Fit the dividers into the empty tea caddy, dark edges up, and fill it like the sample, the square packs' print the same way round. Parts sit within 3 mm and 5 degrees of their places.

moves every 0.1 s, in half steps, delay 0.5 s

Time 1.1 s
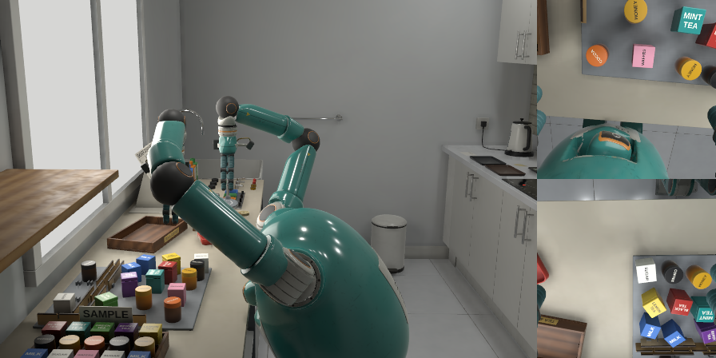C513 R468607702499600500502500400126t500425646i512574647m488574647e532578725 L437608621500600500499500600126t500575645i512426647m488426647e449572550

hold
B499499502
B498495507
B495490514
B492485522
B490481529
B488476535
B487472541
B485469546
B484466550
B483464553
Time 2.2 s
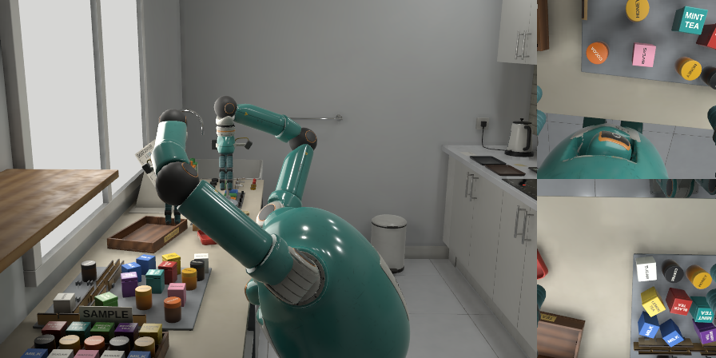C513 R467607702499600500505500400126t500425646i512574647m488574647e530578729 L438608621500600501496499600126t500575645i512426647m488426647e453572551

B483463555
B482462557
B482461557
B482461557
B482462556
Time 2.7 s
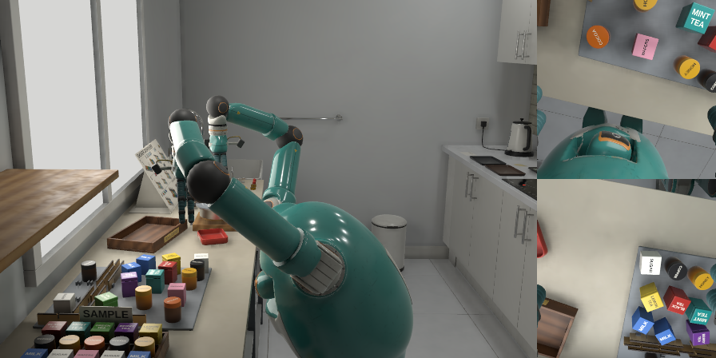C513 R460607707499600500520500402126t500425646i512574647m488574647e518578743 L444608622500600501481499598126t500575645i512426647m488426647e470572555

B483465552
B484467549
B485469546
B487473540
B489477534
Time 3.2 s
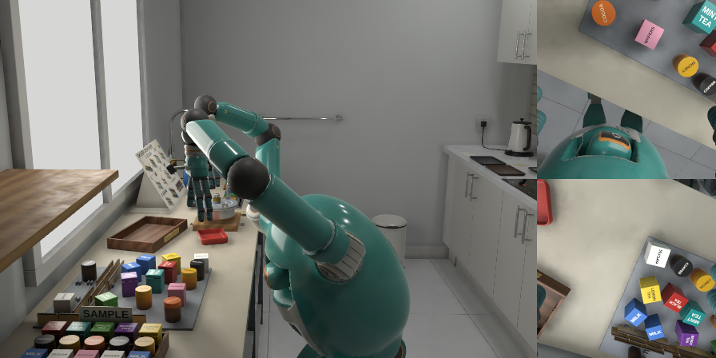C513 R449606711499600500542500409126t500425646i512574647m488574647e498578758 L453608625500600501459499591126t500575645i512426647m488426647e491572565

B491482528
B493486521
B495491514
B497495507
hold
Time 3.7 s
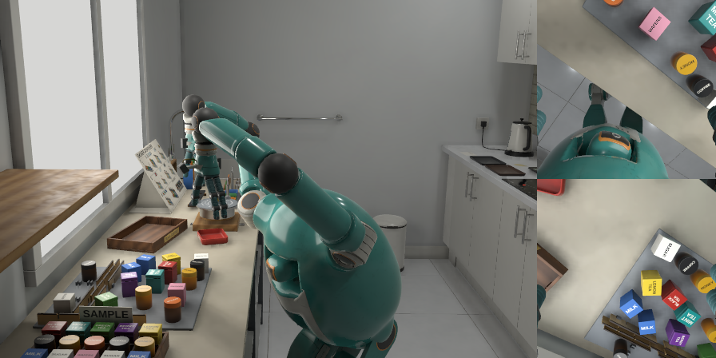C513 R440607714499600500557500418126t500425646i512574647m488574647e480578768 L458608629500600500443500582126t500575645i512426647m488426647e507572576

hold
hold
hold
hold
R500498500 L500498500
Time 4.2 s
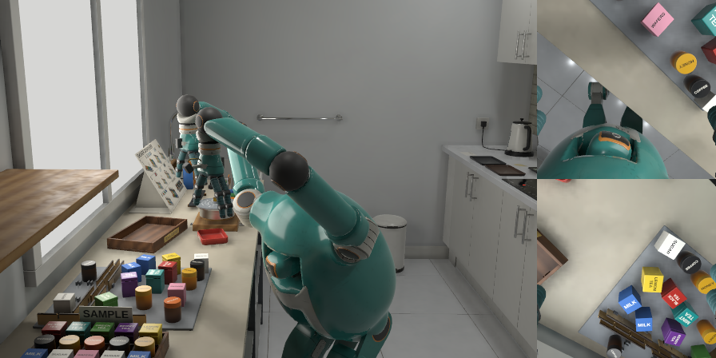C513 R436607714500600500563500422126t500425646i512574647m488574647e472578771 L460608631500600500438500578126t500575645i512426647m488426647e513572582

R503486501e504486502 L503484501e489502497
R504468502498500501500e509466504 L504466502498500501500e485494497
R504452502e515448503 L502450503e488480503
R504444502499500503500e518440499 L502442503499500503500e491472508
R501446502e519438496 L501444502e495470507
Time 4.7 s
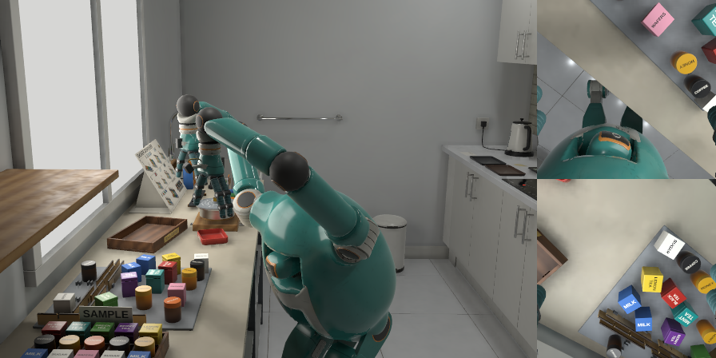C513 R436607713499600500563500422126t500425646i512574647m488574647e472578771 L461608631500600500438500578126t500575645i512426647m488426647e512572582

R500456500e515440498 L500456500e500468507
R499462498e513440499 L499464498e500470507
R496468498499500498500e513438499 L497470499e501474506
R494484494501500497500e506446499 L495488496501500497500e499486503
R494500494 L494504494e496502498
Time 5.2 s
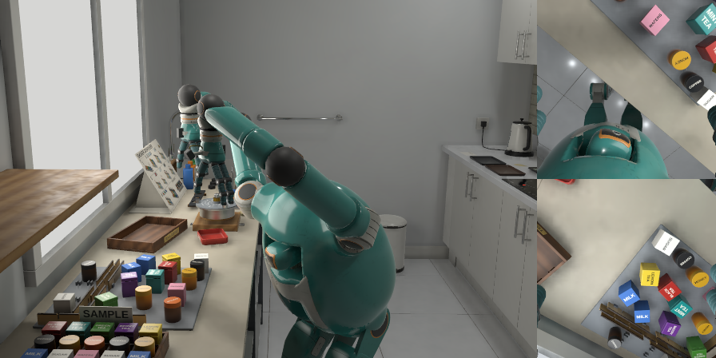C513 R437597714498600499563500422126t500425646i512574647m488574647e475569771 L461597631499600500438499578126t500575645i512426647m488426647e510568582

R496504498502500499500
hold
R501496502 L502494503500500500500
hold
Rt500507500i500493500m500493500 L502498496502496499500
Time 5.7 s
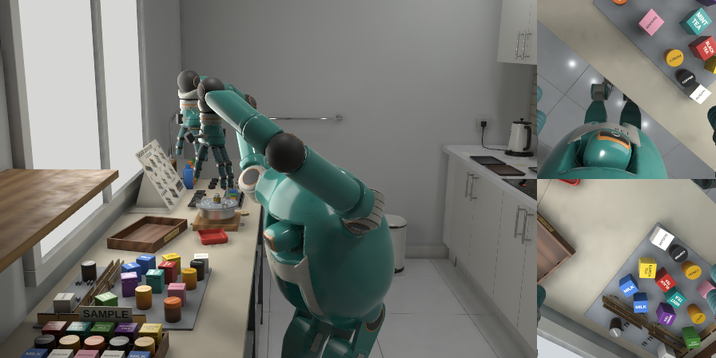C513 R436587714499600499563500422126t500425646i512574647m488574647e479553771 L461588631499600500438499578126t500575645i512426647m488426647e510561584

Rt500512500i500488500m500488500 L506500487503488498500e516490488
Rt500511500i500489500m500489500 L517504469509470495500e543476470
Rt500509499i500490499m500490499 L533508446517442493500e577468446
Rt500507500i500489500m500489500 L546512424524420493500e599480424
Rt500506500i500489500m500489500 L553514412529408495500
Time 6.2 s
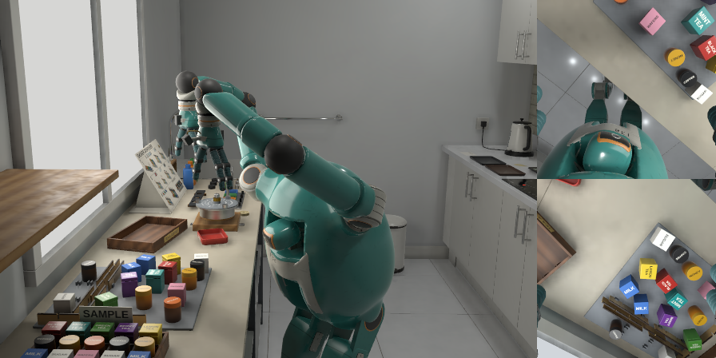C513 R436588713499600500563500422126t500425646i512574647m488574647e478552771 L461589631500600500438500578126t500575645i512426647m488426647e509562584

Rt500506500i500488500m500488500 L556514410531406498500
Rt500507500i500489500m500489500 L557516411532406502500
Rt500507500i500489500m500489500 L558514413528404509500
Rt500508500i500488500m500488500 L558514413526404513500
Rt500508500i500488500m500488500 L559516415524404518500
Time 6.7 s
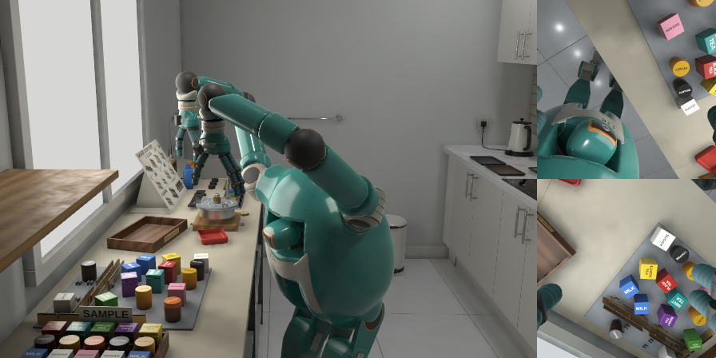C513 R436588714499600500563500422100t500440646i512557647m488557647e478552771 L467591620502599512412496548126t500575645i512426647m488426647e524558573

Rt500509500i500488500m500488500 L559518415520406523500
Rt500509500i500488500m500488500 L557516418516408523500
Rt500509500i500488500m500488500 L554514422512410525500
Rt500511500i500487500m500487500 L543512435507424524500
Rt500512500i500493500m500493500 L528508461502452515500
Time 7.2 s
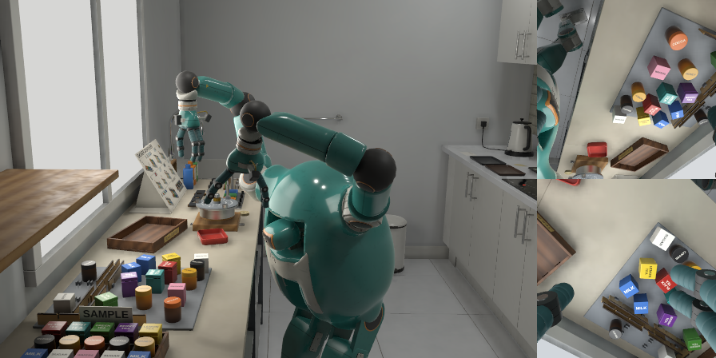C513 R436588713499600500563500422074t500450646i512541647m488541647e478552771 L482595597476592531409489461126t500575645i512426647m488426647e562566553

Rt500512500i500494500m500494500 L513504479500476507500
Rt500513500i500496500m500496500 L504500491499490503500
Rt500507500i500498500m500498500
Rt500508498i500492498m500492498
Rt500503500i500499500m500499500
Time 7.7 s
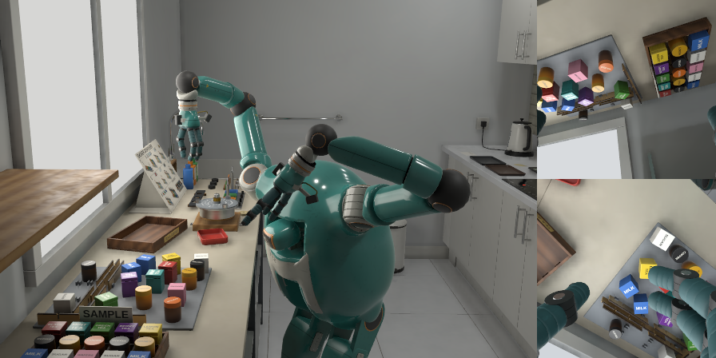C513 R436588713499600500563500422043t500463646i512523647m488523647e478552771 L495599576438578506470484406126t500575645i512426647m488426647e600578556

Rt500508497i500495498m500495498
R496502500499500498500t500515494i500491496m500491496
R489504502496498498500t500501500i500502500m500502500
R481508504493496500500e480518514
R474514506490496499500t500493504e470528520
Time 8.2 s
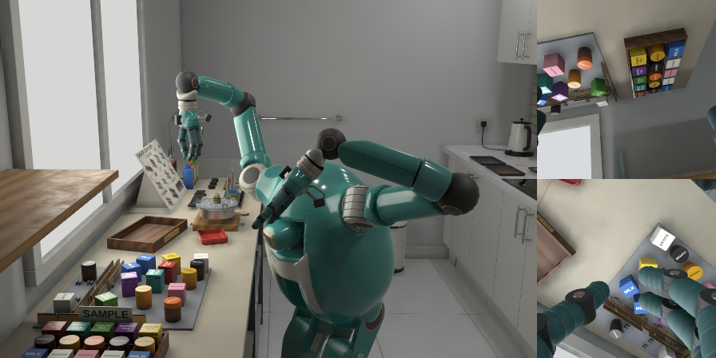C513 R436588713499600500563500422021t500478646i512517647m488517647e478552771 L497599573435576499481483403126t500575645i512426647m488426647e604579558

R466520506489494497500e460534519
R458526504488492495500e451540519
R452532498488492495500e443544517
R448538491487490494500e435550512
R446544483487486494500e429556505
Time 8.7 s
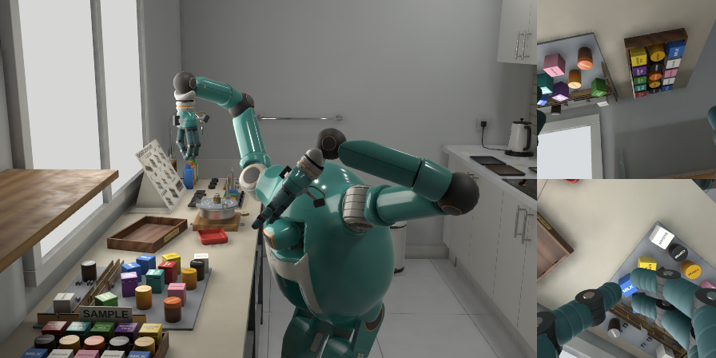C513 R434588714500600498563498423006t500488643i512511645m488511645e476554772 L497599573435576499481483403126t500575645i512426647m488426647e604579558

R446550471488484495500e421560495
R445554458490482494500e418560485
R448558447493480495500e414558471
R453562435495476496500
R461558421497474499500
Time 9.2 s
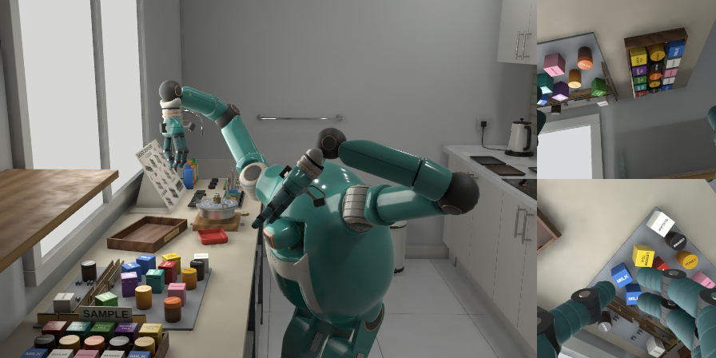C513 R424595713504599487568488428016t500482646i512516646m488516646e462565776 L497599573435576499481483403126t500575645i512426647m488426647e604579558

R468558412498474501500e423542436
R475552406502472503500e433530428
R486546400503470505500e436526417
R494544397504470507500e442520411
R499538403506472510500e454514413
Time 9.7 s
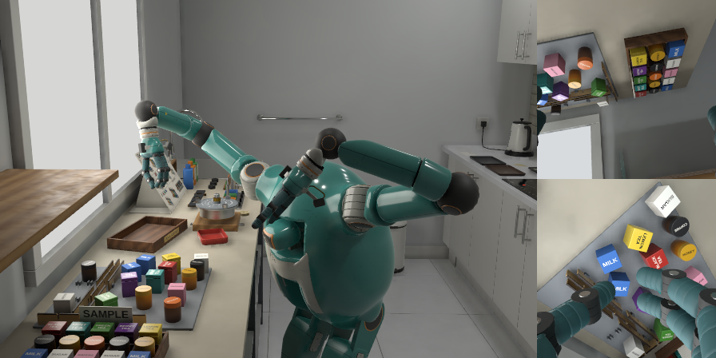C513 R410609702513597480578477442016t500482646i512516646m488516646e439581771 L497599573435576499481483403126t500575645i512426647m488426647e604579558

R505532409507472512500e464506414 L500502500
R511528415509474511500e472500417
R512520421508476514500e481494423
R512518433508480514500e487494429
R512510445504482511500e492494442
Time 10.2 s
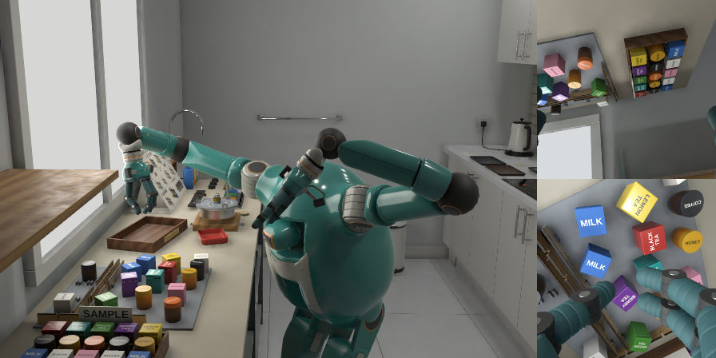C513 R404625675516598486592480467016t500482646i512516646m488516646e421590750 L497599573435576499481483403126t500575645i512426647m488426647e604579558

R512510456505486509500e496492454
R509508467504490507500e498494464
R506502478501492506500e499494475
R503502489e500496488
R501500497e501496497
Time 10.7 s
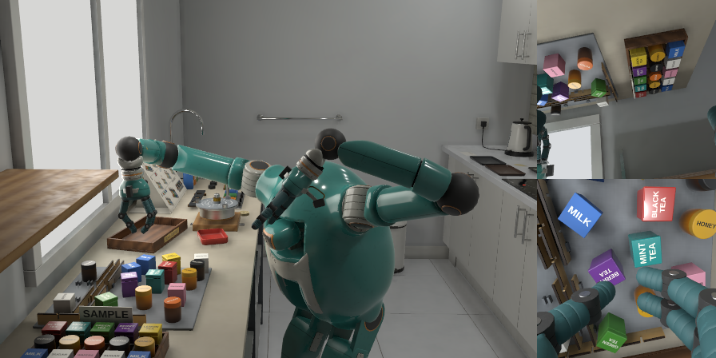C513 R406631653506600497599494489016t500482646i512516646m488516646e414590727 L497599573435576499481483403126t500575645i512426647m488426647e604579558

hold
hold
hold
R494506494t500503499 L508502498501500495500
R482516485t500508497i500496499m500496499 L520508495502500487500
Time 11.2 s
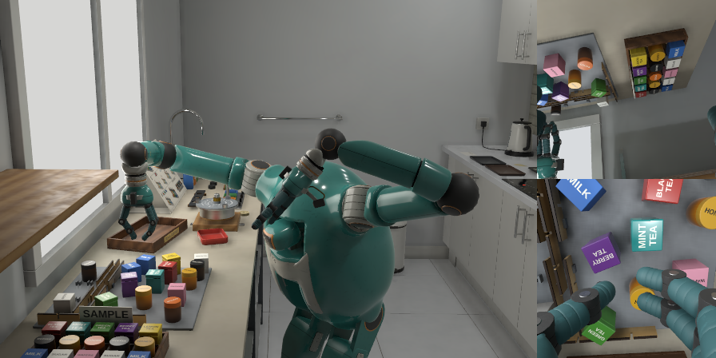C513 R408633645500600500600500498016t500482646i512516646m488516646e414588719 L497599573435576499481483403126t500575645i512426647m488426647e604579558

R462534467501500497500t500503499i500499500m500499500 L548516491500498477500
R440552449500500496500t500508497i500494498m500494498 L576522488501496467500
R428564436500500496500t500497502i500501501m500501501 L593524485502496460500
R426568432500500496500i500501501m500501501 L598526485502496455500
R427566434500500496500 L599528487501496453500
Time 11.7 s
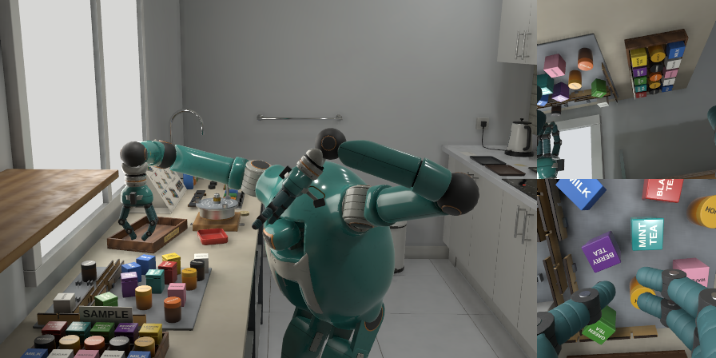C513 R408633645500600500600500498016t500483646i512516646m488516646e413588719 L498599573436577500481484403126t500575645i512426647m488426647e604579558

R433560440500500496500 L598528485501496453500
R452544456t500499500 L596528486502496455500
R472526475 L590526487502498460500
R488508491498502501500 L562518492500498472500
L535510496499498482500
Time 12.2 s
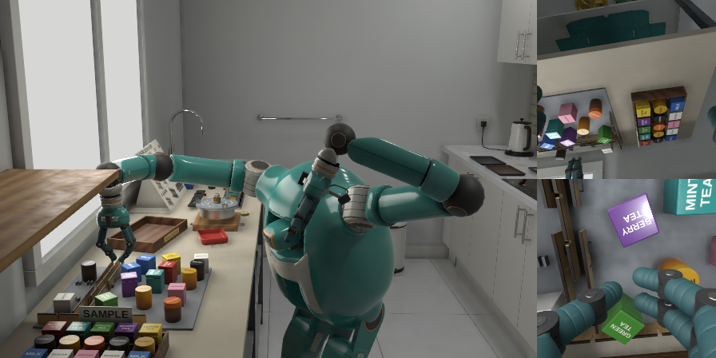C513 R394645633503600500600497498008t500488644i512513646m488513646e413596702 L515604570458591500480490403126t500575645i512426647m488426647e608581560

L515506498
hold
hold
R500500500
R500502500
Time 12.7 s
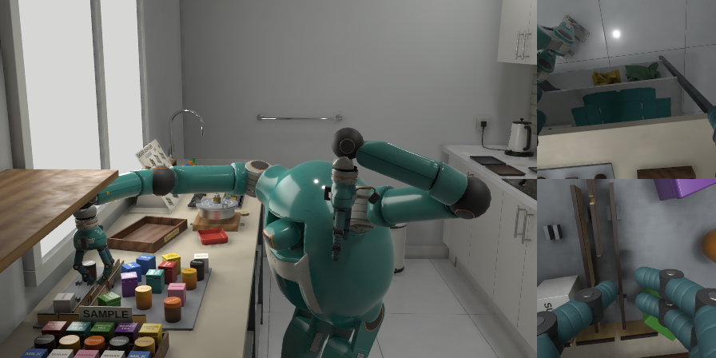C513 R381656621506600501600494498013t500484646i512514646m488514646e417602685 L542612567496600500481500402126t500575645i512426647m488426647e613583563

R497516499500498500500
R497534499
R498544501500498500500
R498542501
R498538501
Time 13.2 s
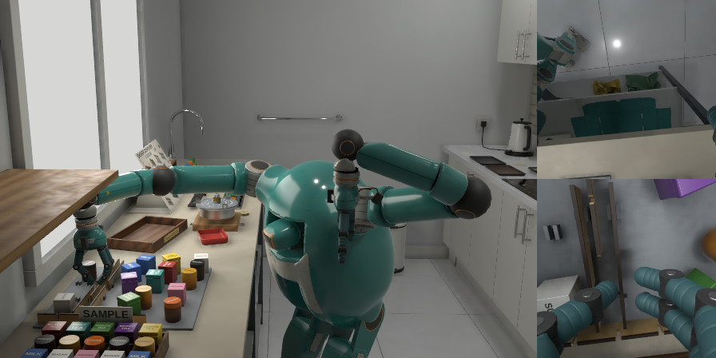C513 R381656621506600500600494497013t500484646i512514646m488514646e417602685 L544613567500600500481500402126t500575645i512426647m488426647e613583563

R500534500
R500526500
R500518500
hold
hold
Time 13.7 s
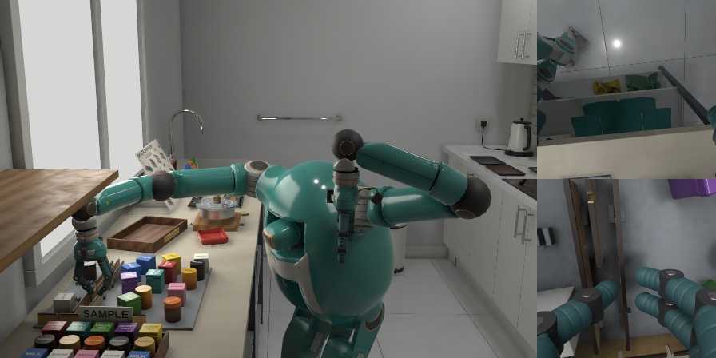C513 R381665622506600500600494499013t500484646i512514646m488514646e417606685 L544613567500600500481500402126t500575645i512426647m488426647e613583563

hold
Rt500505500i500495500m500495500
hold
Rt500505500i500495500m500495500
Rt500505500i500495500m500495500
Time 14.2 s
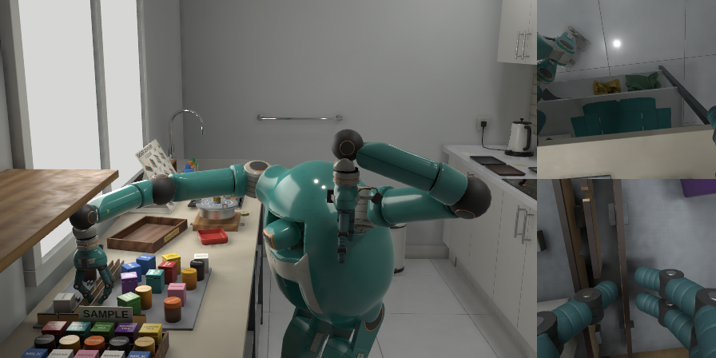C513 R381670622506600500600494499013t500484646i512514646m488514646e417609685 L544613567500600500481500402126t500575645i512426647m488426647e613583563

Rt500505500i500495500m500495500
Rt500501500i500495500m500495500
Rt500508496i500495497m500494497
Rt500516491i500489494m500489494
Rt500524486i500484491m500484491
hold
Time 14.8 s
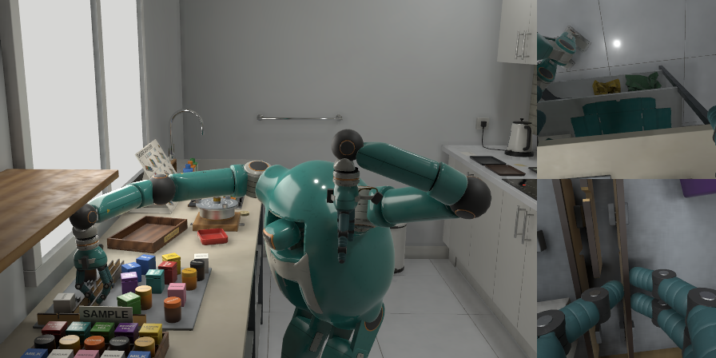C513 R381670622506600500600494499002t500490646i512509647m488509647e417609685 L544613567500600500481500402126t500575645i512426647m488426647e613583563

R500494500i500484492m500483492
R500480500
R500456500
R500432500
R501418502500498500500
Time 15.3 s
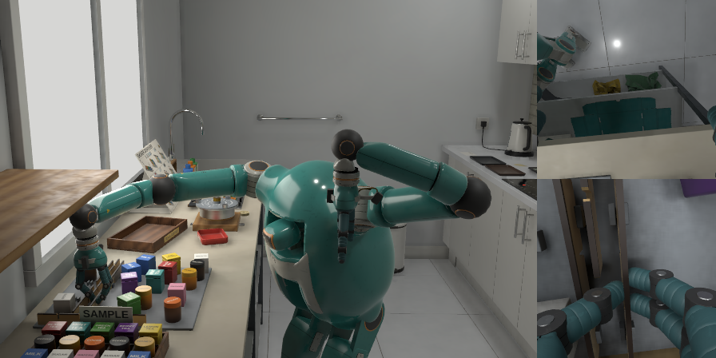C513 R381670622506600500600494499000t500492645i512507646m488507646e417609685 L544613567500600500481500402126t500575645i512426647m488426647e613583563

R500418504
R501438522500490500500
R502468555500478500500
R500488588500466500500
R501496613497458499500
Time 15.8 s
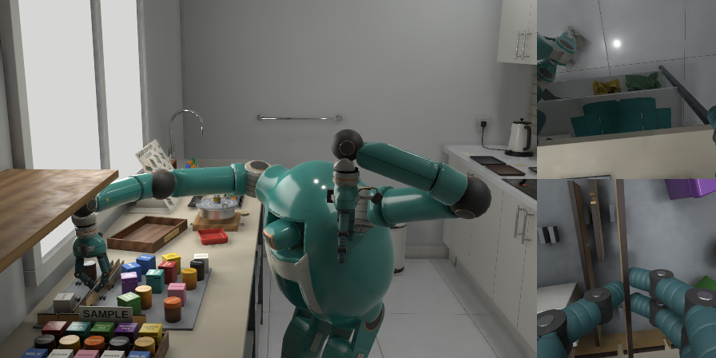C513 R381661622506600500600494499000t500492645i512507646m488507646e417605685 L544613567500600500481500402126t500575645i512426647m488426647e613583563

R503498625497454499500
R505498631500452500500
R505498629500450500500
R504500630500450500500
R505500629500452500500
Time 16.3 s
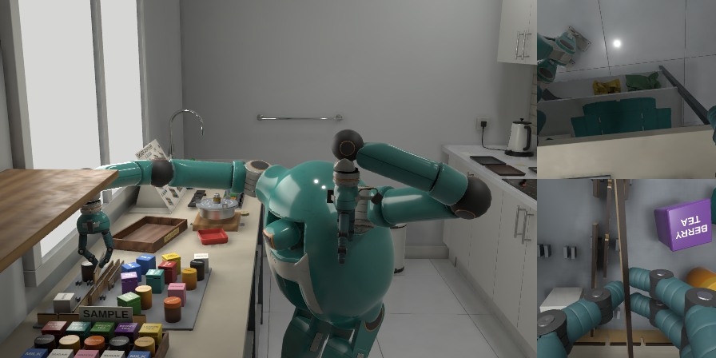C513 R381648635506600501598494518000t500492645i512507646m488507646e414598697 L544613567500600500481500402126t500575645i512426647m488426647e613583563

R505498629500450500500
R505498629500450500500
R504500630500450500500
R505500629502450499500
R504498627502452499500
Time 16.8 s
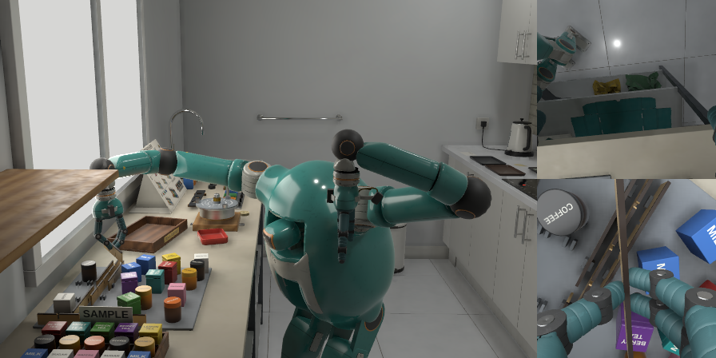C513 R382648670504600503581495559000t500492645i512507646m488507646e413596731 L544613567500600500481500402126t500575645i512426647m488426647e613583563

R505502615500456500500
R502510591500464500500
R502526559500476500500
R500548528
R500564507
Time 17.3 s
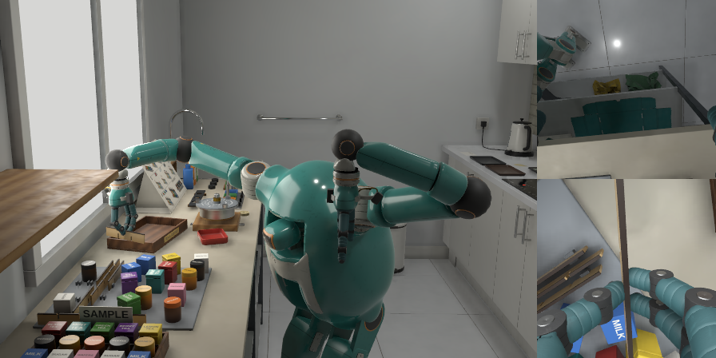C513 R383648702503600505550494586000t500492645i512507646m488507646e426590759 L544613567500600500481500402126t500575645i512426647m488426647e613583563

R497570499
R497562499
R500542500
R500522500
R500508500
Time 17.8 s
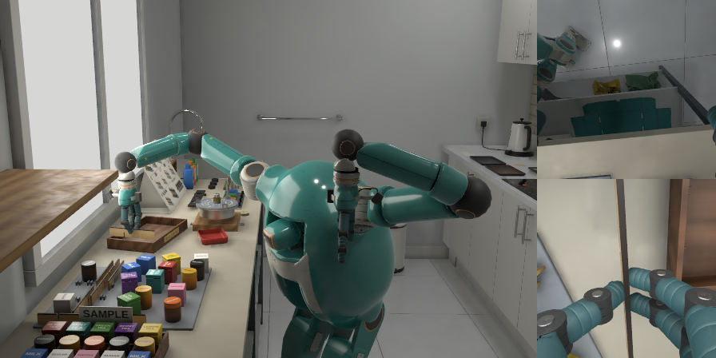C513 R384656723502600506525494597000t500492645i512507646m488507646e437585770 L544613567500600500481500402126t500575645i512426647m488426647e613583563

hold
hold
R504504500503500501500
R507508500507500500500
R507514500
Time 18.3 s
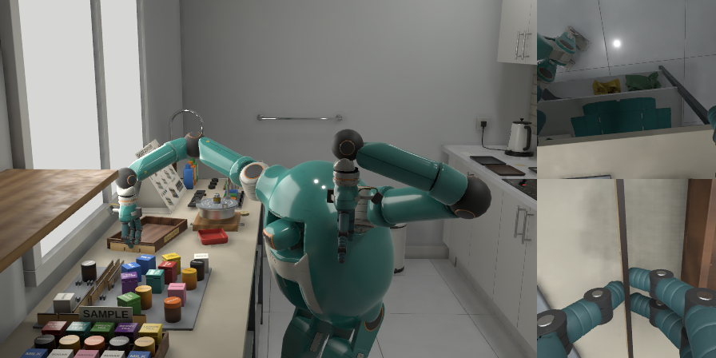C513 R384668723502600506525494597000t500492645i512507646m488507646e434588769 L544613567500600500481500402126t500575645i512426647m488426647e613583563

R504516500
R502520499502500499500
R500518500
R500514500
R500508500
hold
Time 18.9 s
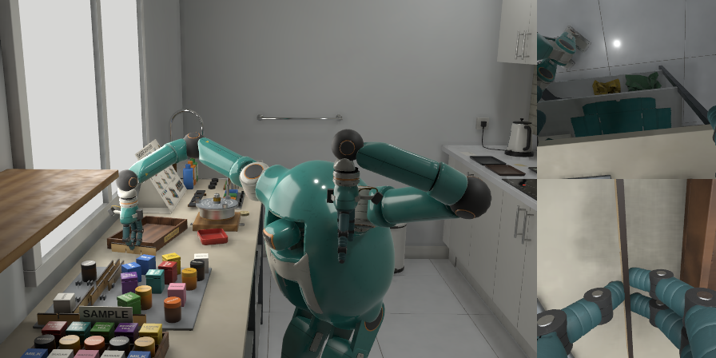C513 R385669723501600509525491596000t500492645i512507646m488507646e434589768 L544613567500600500481500402126t500575645i512426647m488426647e613583563

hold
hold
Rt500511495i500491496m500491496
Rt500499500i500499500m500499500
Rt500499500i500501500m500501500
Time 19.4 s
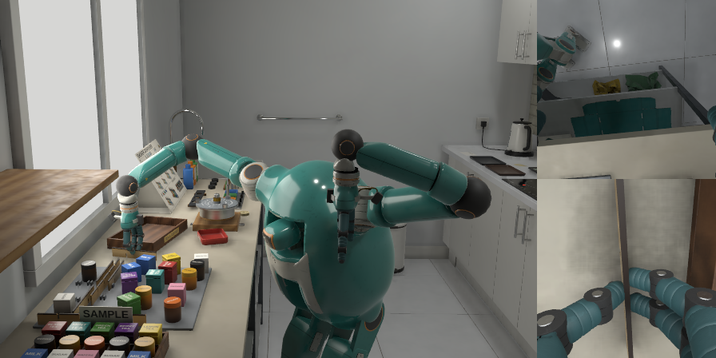C513 R385673723502600510525490596000t500492645i512507646m488507646e433590768 L544613567500600500481500402126t500575645i512426647m488426647e613583563

Rt500498500i500503500m500503500
Rt500497500i500504500m500504500
Rt500495500i500506500m500506500
hold
Ri500503500m500503500
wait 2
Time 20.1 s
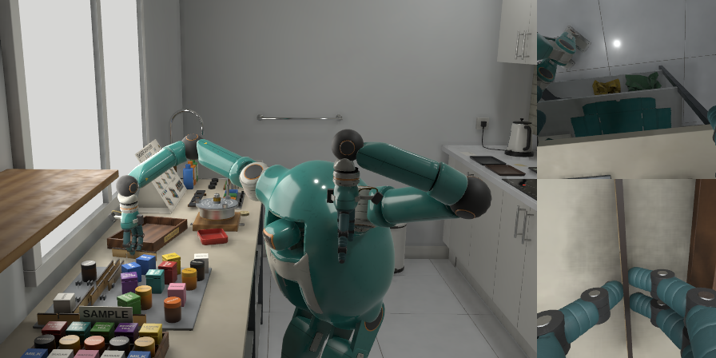C513 R385673723502600510525490596002t500489645i512509646m488509647e433590768 L544613567500600500481500402126t500575645i512426647m488426647e613583563

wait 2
R500490500t500498500i500502500m500502500
R500476500
R500452500
R500432500
R503426501500498500500
R502432499500494500500
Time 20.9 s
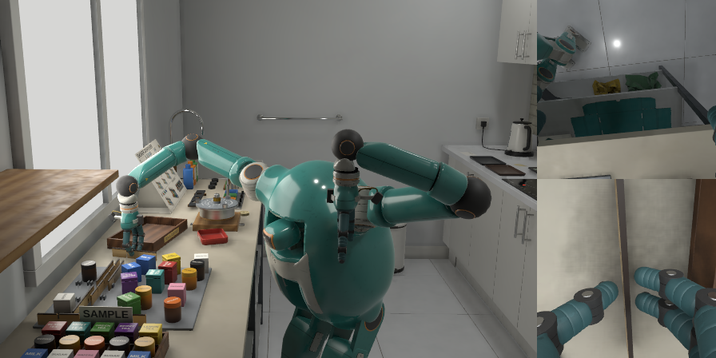C513 R385673723502600510525490596013t500485645i512514646m488514647e433590768 L544613567500600500481500402126t500575645i512426647m488426647e613583563

R500456500497480499500
R498484501495468499500
R498504501495468499500
R500512500497476499500
R500510500498488501500
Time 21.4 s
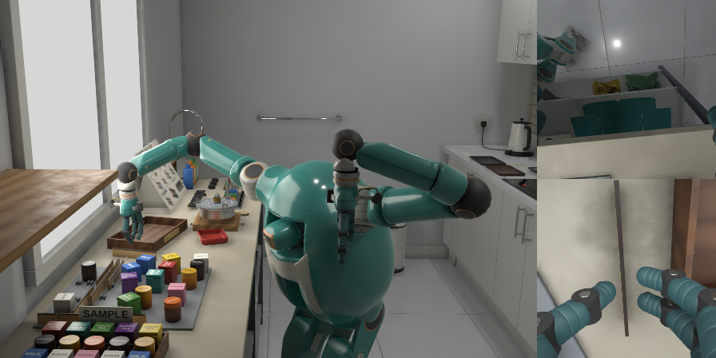C513 R385662723501600510525490596016t500483645i512516646m488516647e435587769 L544613567500600500481500402126t500575645i512426647m488426647e613583563

hold
hold
hold
B502502500
B506508500
